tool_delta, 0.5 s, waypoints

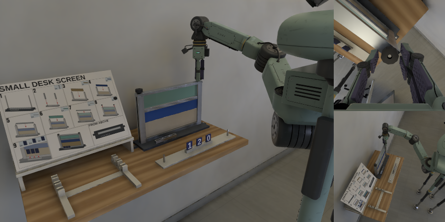R 152 244 1157, 0 100 0, 25 0 97, 41. Base. Camera 1310, -1 34 94, 100 3 0

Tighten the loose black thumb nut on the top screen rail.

R500500500500500378500 B500500500
